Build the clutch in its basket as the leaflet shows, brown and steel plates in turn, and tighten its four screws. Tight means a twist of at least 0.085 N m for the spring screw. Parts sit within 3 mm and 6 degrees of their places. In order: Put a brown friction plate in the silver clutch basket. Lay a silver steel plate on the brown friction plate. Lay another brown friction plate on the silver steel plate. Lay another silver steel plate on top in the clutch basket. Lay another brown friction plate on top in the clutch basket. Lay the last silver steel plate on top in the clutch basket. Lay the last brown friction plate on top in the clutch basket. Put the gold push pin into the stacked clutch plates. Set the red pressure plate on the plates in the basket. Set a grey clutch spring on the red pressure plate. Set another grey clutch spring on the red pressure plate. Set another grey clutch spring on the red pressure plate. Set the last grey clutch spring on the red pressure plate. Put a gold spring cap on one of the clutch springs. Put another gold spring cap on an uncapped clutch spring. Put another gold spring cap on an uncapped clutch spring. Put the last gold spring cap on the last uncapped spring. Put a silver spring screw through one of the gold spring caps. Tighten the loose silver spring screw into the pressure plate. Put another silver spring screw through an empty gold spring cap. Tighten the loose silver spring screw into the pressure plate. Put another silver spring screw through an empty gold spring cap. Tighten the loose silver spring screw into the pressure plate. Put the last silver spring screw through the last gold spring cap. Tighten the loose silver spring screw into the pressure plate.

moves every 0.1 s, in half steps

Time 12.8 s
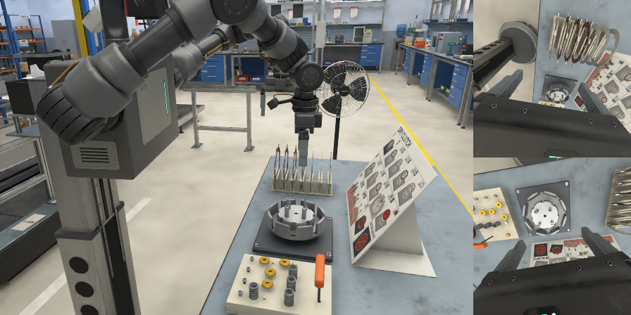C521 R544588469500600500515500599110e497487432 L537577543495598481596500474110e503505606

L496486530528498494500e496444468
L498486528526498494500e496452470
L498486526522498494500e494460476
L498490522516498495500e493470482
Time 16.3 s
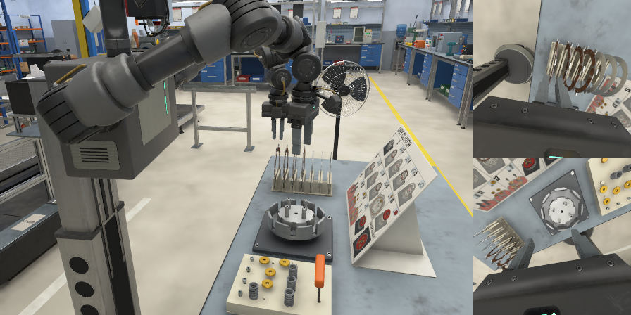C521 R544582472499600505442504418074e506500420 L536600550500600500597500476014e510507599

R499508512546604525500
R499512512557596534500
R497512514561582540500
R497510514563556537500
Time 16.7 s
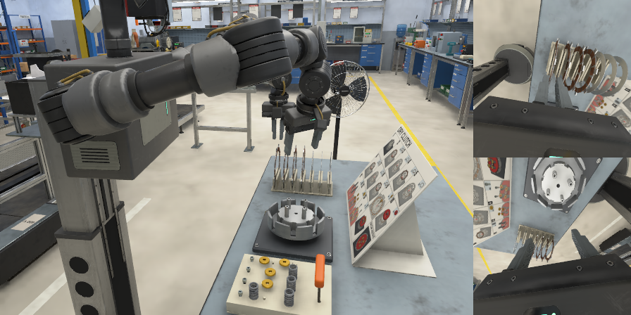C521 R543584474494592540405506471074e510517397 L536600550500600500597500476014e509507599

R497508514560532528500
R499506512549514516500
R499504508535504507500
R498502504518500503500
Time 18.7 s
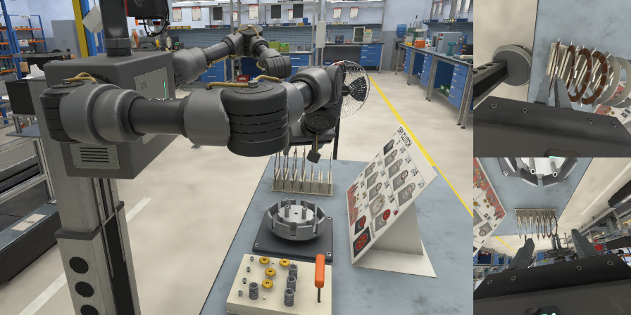C521 R543586477490571570401500486074e508537381 L536612550500600500597500475004e513516600

hold
L500498500
L498488496
L497472492
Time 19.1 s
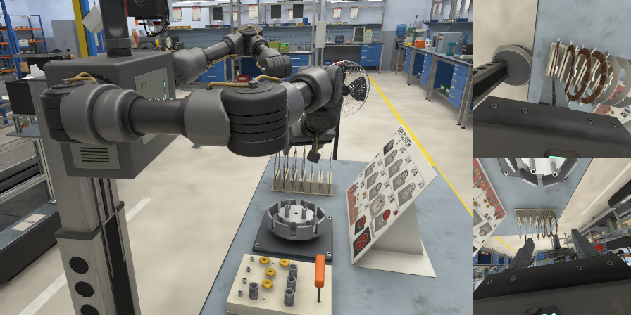C521 R543586477490571570401500486074e508537381 L536611550500600500597500475002e513516600

L495446484
L494426474
L489416457
L485420435
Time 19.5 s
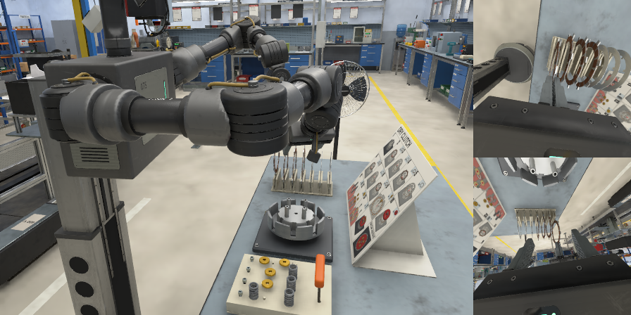C521 R543586477490571570401500486074e508536381 L534597544500600500597500475002e512509598

L477434407e517442433
L471446384e527446410
L468454370e530450395
L468458368498504498500e526458396
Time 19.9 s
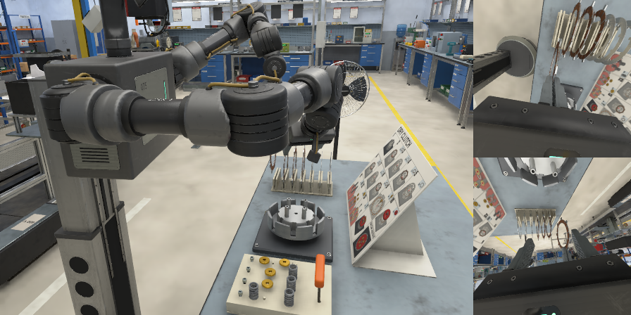C521 R543586477490571570401500486074e508537381 L529587523500600501597500475002e516498582

L477466385489516493500e514470425
L487476409483530487500e505484464
L502490442472546478500e497508518
L514500467466560470500e493532563
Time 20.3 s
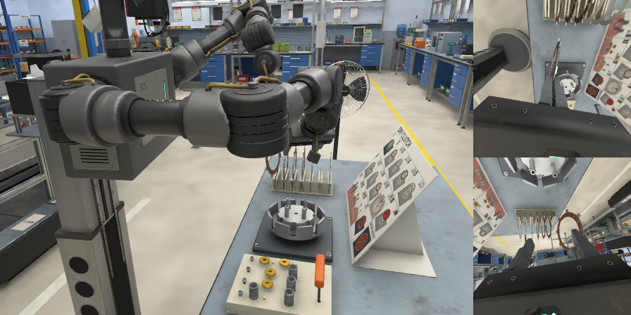C521 R543586476490571570401500486074e508537381 L527583506509599488589487456002e518495572

L525508480459568465500e489558597
L531510484459572463500e486576609
L535512481459572463500e484594609
L537512481459570463500e478602604
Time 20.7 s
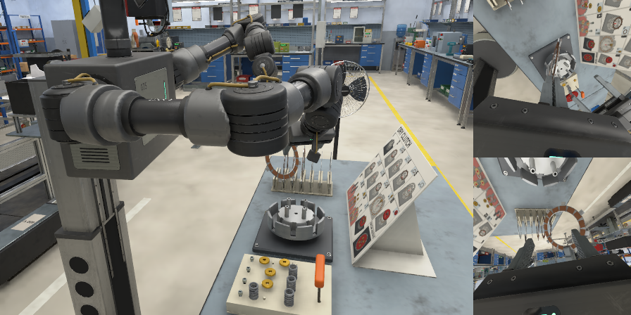C521 R543586477490571570401500486074e508537381 L533585503517588456554454429002e516507590

L539514481461568465500
L539514483463562467500
L531512488470550474500
L523510492479534482500
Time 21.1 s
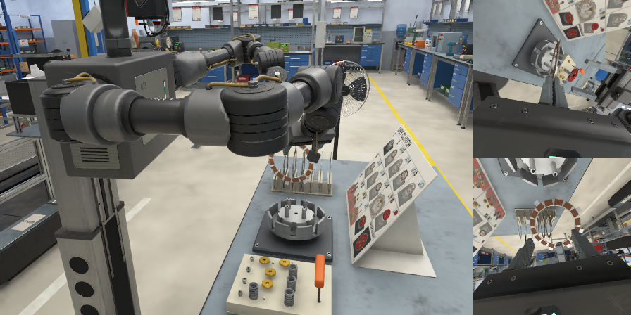C521 R543586477490571570401500486074e508537381 L539588499511573433516432428002e513524604

L512506495489518489500
hold
hold
hold
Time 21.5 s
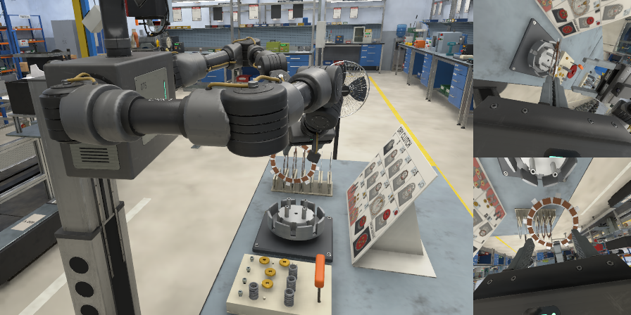C521 R543586477490571570401500486074e508537381 L540588499510571430510429430002e512528605

hold
hold
R499508508
R495516516 L500498500
R492534533
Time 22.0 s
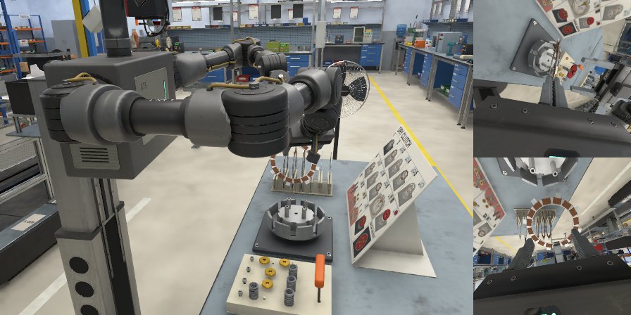C521 R543587478490571570401500486074e508537382 L540588499510571430510429430002e512528605

R491548545500502500500
R490554551
R492548549
R495534535
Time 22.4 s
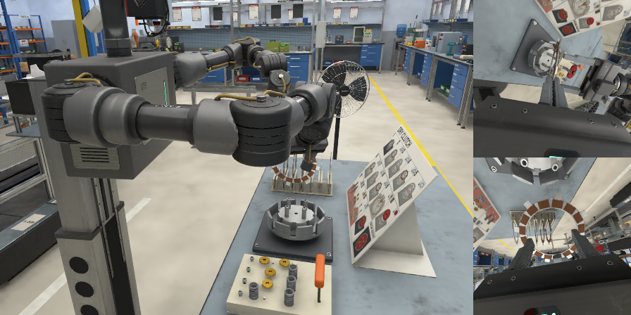C521 R541596487490571570401500486074e510544388 L540588499510571430510429430002e512527605

R496520520
hold
R498502502500500500518
hold
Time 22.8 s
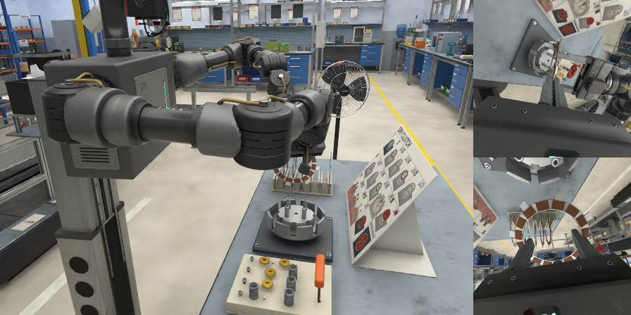C521 R541599489491571570401500487074e511546390 L540588499510571430510429430002e512527605

hold
hold
L500500500500500500514
L500500500500500500511
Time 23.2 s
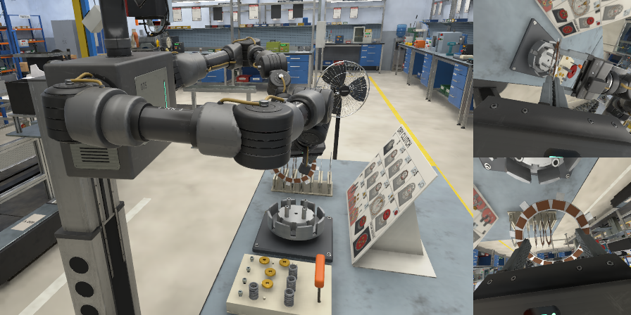C521 R541599489490571570401500487089e511546390 L540588499510571430510429430006e512528605

hold
hold
L500498502
L499492508
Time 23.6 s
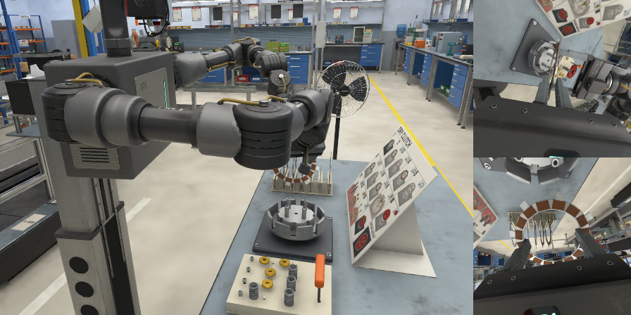C521 R541599489490571570401500487089e511546390 L540588499510571430510429430013e512528605

L497482518500498500500
L501474536504492504500
L508472554509484507500
R500504494494500498500 L525486564517470515500
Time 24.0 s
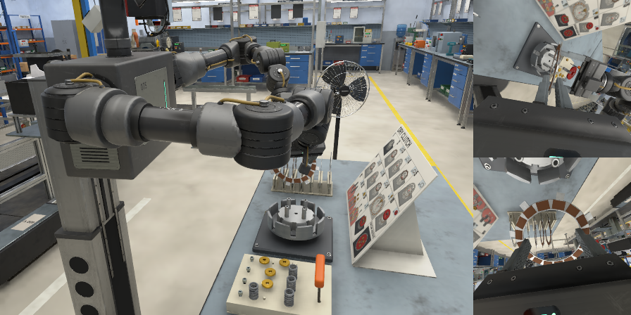C521 R541599489490571570401500486089e511546390 L541584505512573432515431429013e508525609

R499512484486500497500 L539508569524456524500e495462492
R500524468472500496500 L553524570532444530500
R500534452462500495500 L557532570534438532500
R500540444453500493500 L557534570536436531500
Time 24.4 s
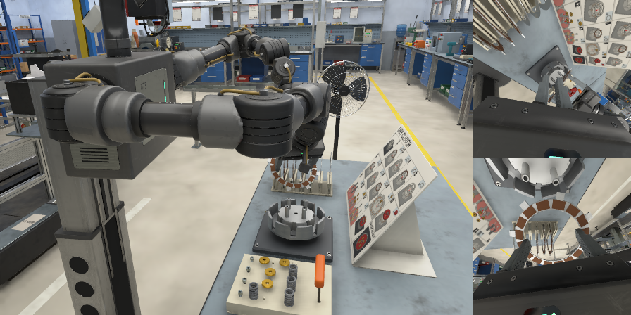C521 R541603484492581558401500487089e512541392 L549587518517586451549450429013e509518606

R498542440449498492500 L556534572536436531500
R498540440445498492500 L554536574536436531500
R497540438445500492500 L552542574536436531500
R498538440447500492500e505458566 L549552571536440531500
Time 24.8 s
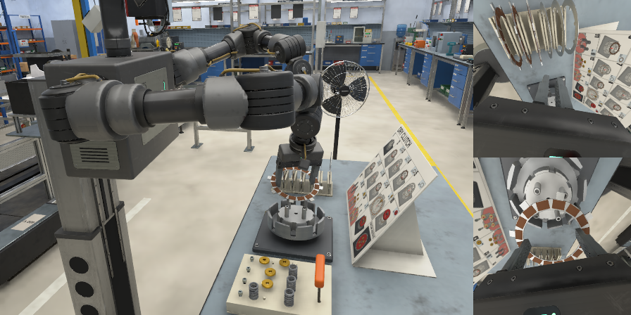C521 R540611473496596528401500486089e513533401 L560594532513597479583478448013e516514595

R500534444451500492500e501452568 L545556563534444530500
R501524456461498493500e498454560 L534546548526456522500
R500516468474500496500e497466544 L522528532517470515500
R497506484486500499500e498484524 L509512517
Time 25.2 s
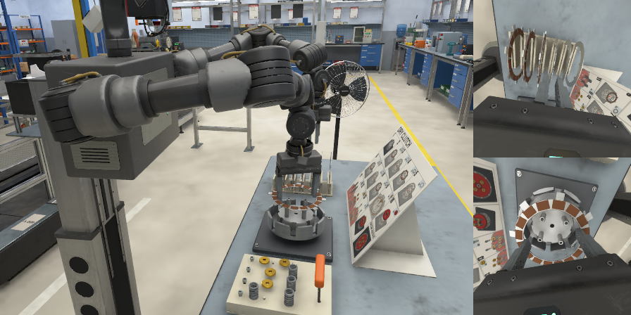C521 R540616464500600503401500485089e514525412 L567602541500600498596499473013e523516583

R498502494 L502504506504494502500
hold
L500500498502500500500
hold
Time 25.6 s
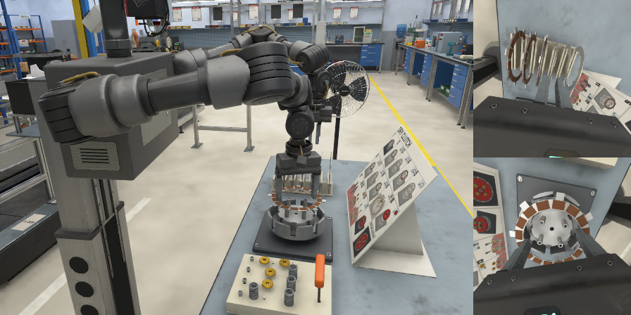C521 R540616464500600500401500486089e513525414 L567603542500600500597500475013e524516582

hold
hold
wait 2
R498498498
hold
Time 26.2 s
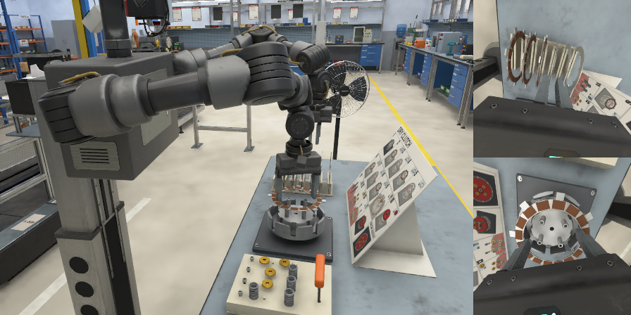C521 R540616464500600500401500486089e513525413 L567603542500600500597500475013e524516581

hold
hold
R500504500498500500500 L500504500
R502512498 L500510500
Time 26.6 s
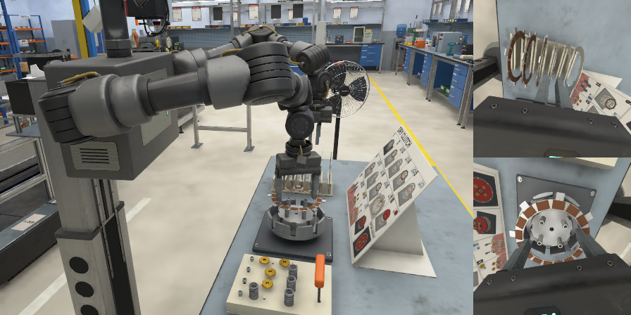C521 R540617464500600499401500486089e513525413 L567603542500600500597500475013e524517581

R502524498 L500522500e504506498
R502534498 L500534500
R500540500 L500542498
R498542500 L498542500
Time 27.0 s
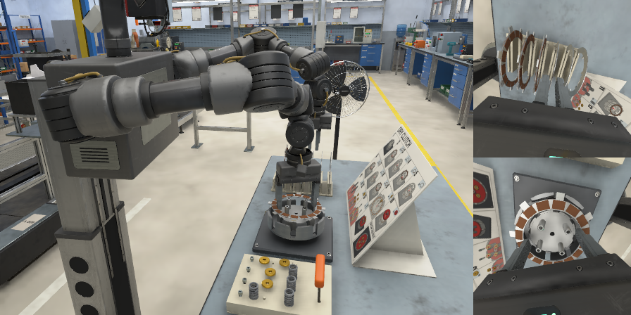C521 R540623463499600499401499486089e514528414 L567610542499600500597501475013e525519581

R500532500 L500534500
R500522500 L500522500
L500510500
R498504500500500498490 L498502498500500500486
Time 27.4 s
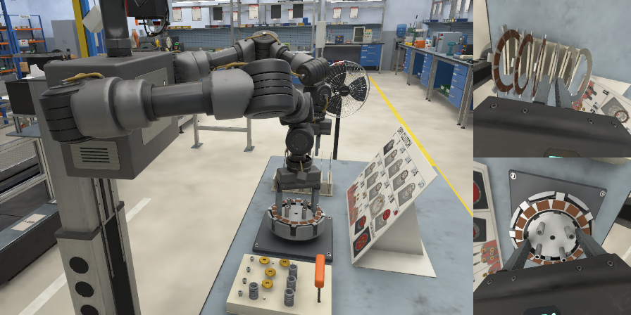C521 R540627463500600499401499486089e515532415 L567614542499600500597501475013e526522581

R498500500500500498490
R498500500500500500490
R500498500500500500492 L500500500
hold
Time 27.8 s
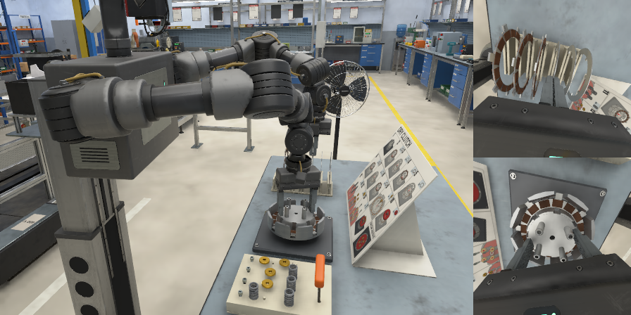C521 R540627463500600499401500486077e515532415 L567613542499600500597501475001e526522581

hold
L500498500
R498490498 L498488496
R500478500 L497472492
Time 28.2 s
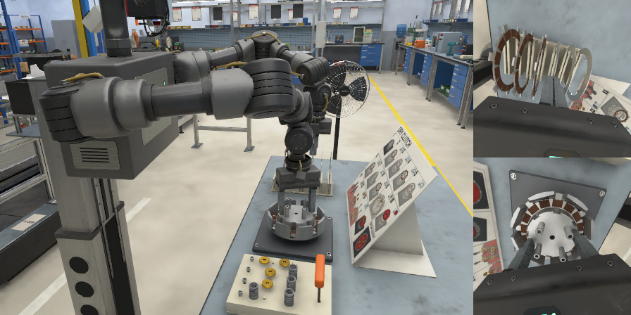C521 R540626463500600499401500486074e515532415 L567612542499600500597501475001e526522581

R500452502504500502500 L495446484
R500428506510500503500 L492424477e491448487
R501410514524500504500 L489414457e490432473
R502406522536500505500 L483418435e495432456
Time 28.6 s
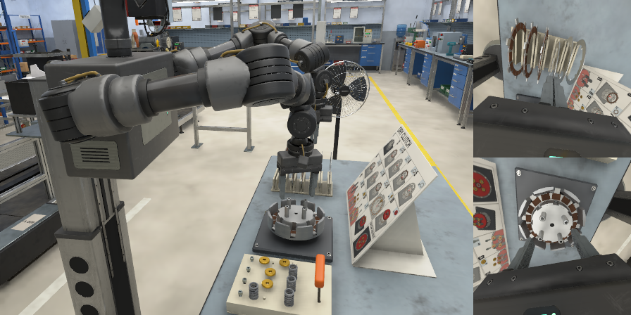C521 R540613466498600509401500486074e513525410 L565599536500600500597500475001e524514579

R504414528549500506500 L477434405e502446440
R508420529555500508500 L471446382500500500500e504446419
R508428531559500510500 L468456368e505452407
R508428531559500510500 L466458370498504498500e503460411
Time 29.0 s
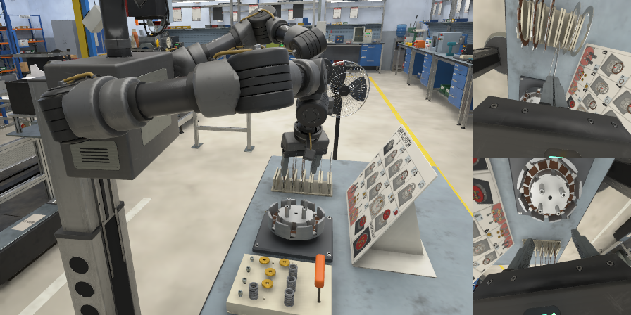C521 R542598471494591542401500486074e511524394 L560589515500600500597500475001e524503565

R506432532557500510500 L462466389491516493500
R506436530551500508500 L460474419483530485500
R504450526541500507500 L458486453472546476500
R503466520526500504500 L456496481466560470500
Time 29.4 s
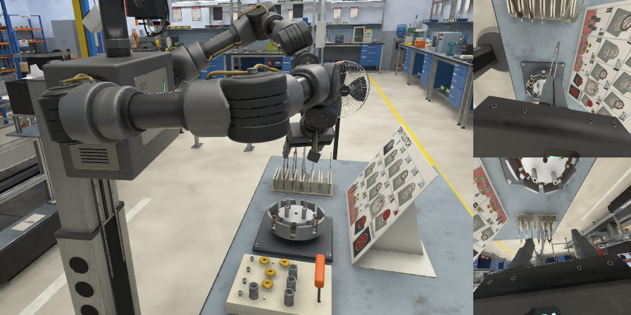C521 R543587476490573567401500485074e508532382 L553585500509599487589486456001e524500562

R501484512514500501500 L458502497461568467500
L458504499459572465500
L462508499459572463500
L466510497459572463500
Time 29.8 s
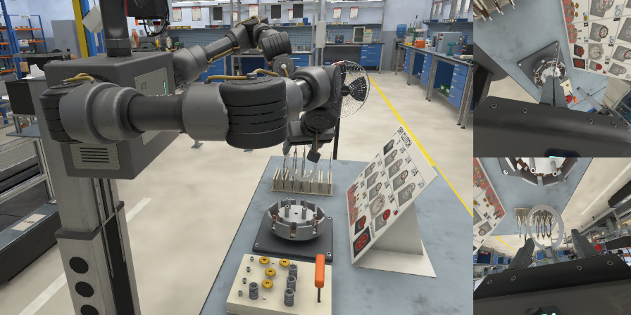C521 R543585477490571570401501485074e508534380 L545586499518588457555454430001e519508585

R500500498 L472510496459570465500
L476510496463566467500
L482508497470552474500
L490506499481534481500
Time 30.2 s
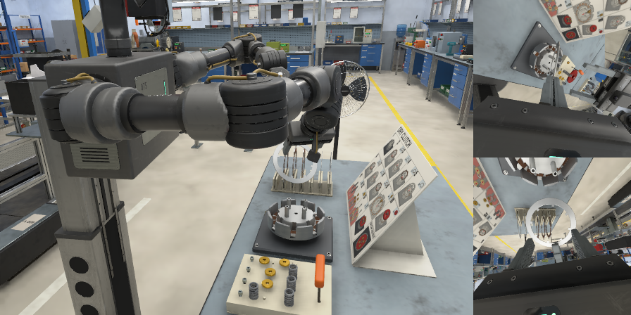C521 R543585477490571570401501485074e507534380 L541588499512573433515432429001e513524602

L496502498489518491500
hold
hold
hold
hold
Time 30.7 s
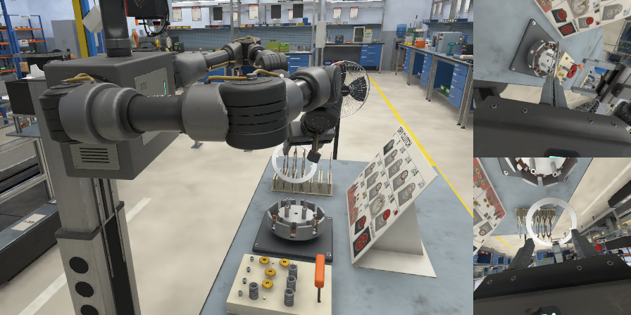C521 R543585477490571570401501485074e507534380 L540588498510571430510429430001e512527605

R499508508
R497518516
R496536532502500502500
R495548546
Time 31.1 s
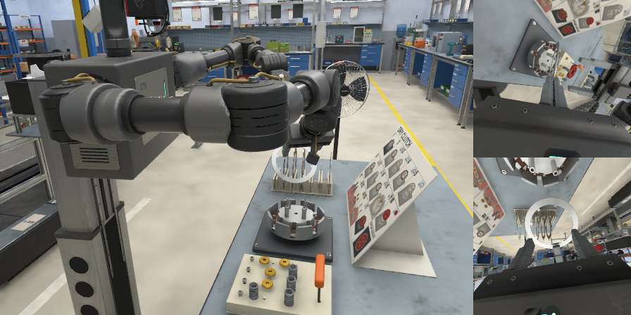C521 R543588479490571570401500486074e508536382 L540588499510571430510430430001e512527605

R494554553
R494550549e515526535
R495536535
R496520520
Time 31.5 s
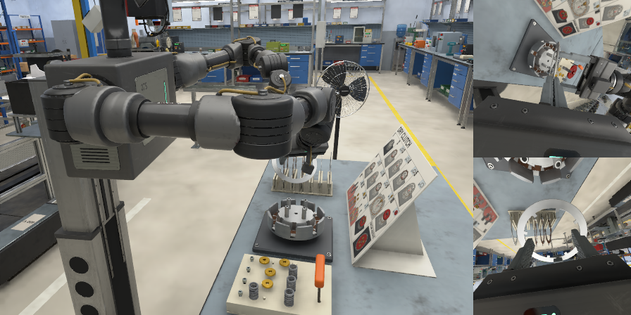C521 R542598488489570570401500485074e511542389 L540588499510571430510429430001e512527605

R497508508
R498502502500502500518
hold
hold
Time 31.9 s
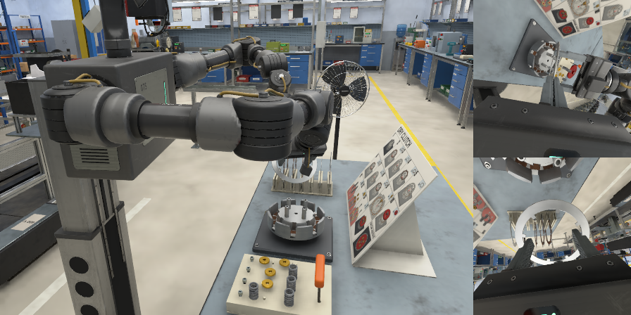C521 R542599489490570571401500486083e511542390 L540588499510571430510430430001e512527605

hold
R500500500 L498500498500500500514
L498500498500500500513
hold
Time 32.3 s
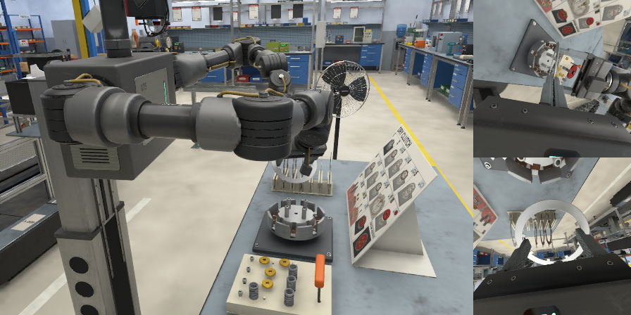C521 R542599489490570571401500486089e511543389 L540588499510571430510430430001e512527605

hold
hold
hold
hold
hold
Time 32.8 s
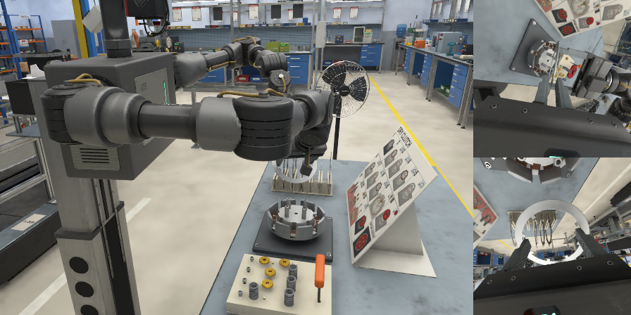C521 R542599490490570571401500486089e511543390 L540588498510571430510429430014e512527605

L500498502
L499492508
L497482518500498500500
L497474538502492504500
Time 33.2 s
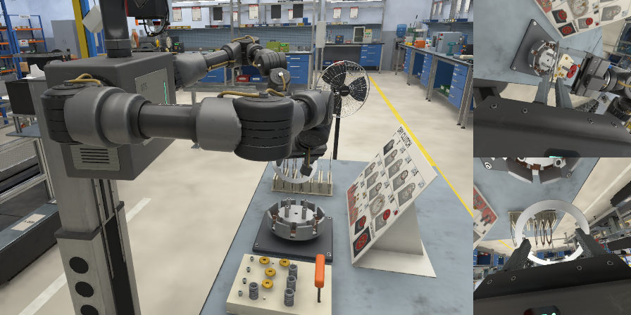C521 R542599489490570571401500486089e511543390 L540586500510571430511429430014e511526606

L498470556509484507500
R498504494494500498500 L501486572517470517500e470466522
R497512484486500497500 L506504578526456524500e479456512
R497522466472500496500 L510520581532444530500
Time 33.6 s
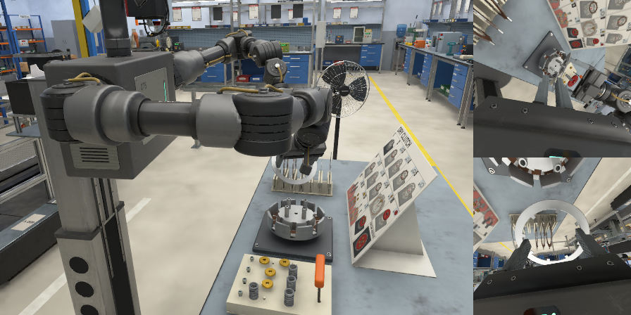C521 R541600488491574567401500486089e511541390 L541584514516580442533440427014e505521611

R498534452460500495500 L510528583536438531500
R498538444451500494500 L510528583536436531500
R496540442447498492500 L508530586536436531500
R495540438445498492500 L506532586536436531500
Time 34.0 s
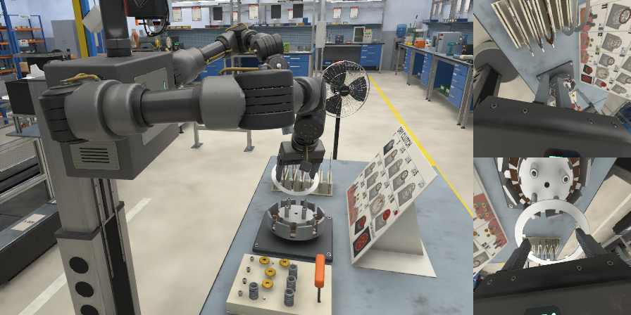C521 R541608478494591541401500486089e512532396 L543589530516593468571467438014e506514607

R497538438445500490500 L504538586537436533500
R497536438447500492500 L504546582536438531500e531484456
R498532442451500492500 L504552576534442530500e533494457
R499526454462500495500 L502542556526456522500e528500466
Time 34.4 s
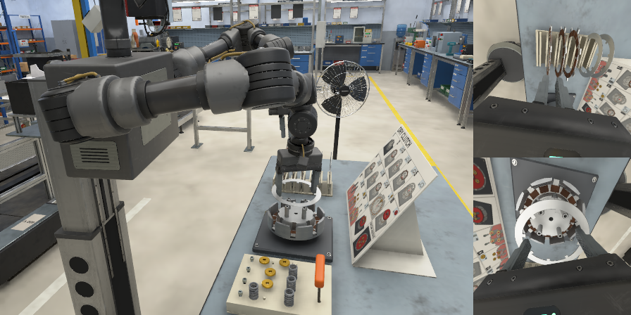C521 R540614466499600509401500486089e513526408 L544598544504600494594494467014e511512600

R498516468472500496500 L501526538517470515500
R499508484 L499510518509486507500
R498502494494500498500
hold
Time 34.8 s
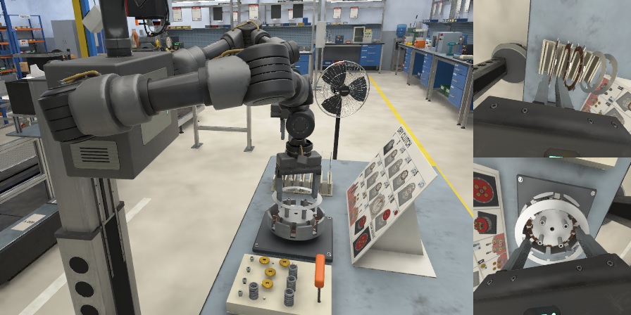C521 R540616463500600500401500486089e514525413 L544600548500600500597500475014e513512598

hold
hold
hold
R500504500 L500506502
R500512500 L502514502
